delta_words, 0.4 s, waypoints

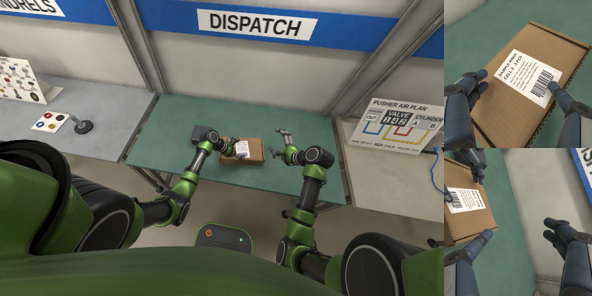R 259 671 433, -32 36 88, 26 -86 45, 84, tips 0 -51 145, 12 50 147, -12 50 147. L 91 826 481, 51 72 48, 53 18 -83, 100, tips 0 59 146, 12 -57 147, -12 -57 147. Base. Camera 1779, 0 86 50, 100 0 0

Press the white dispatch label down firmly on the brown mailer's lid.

R away 1 open 1t500500500i500500500m500500500 L left 50 up 35 near 15 tipaway 1 tipleft 2 open 4t500502499i500500500m500500500 B500500500
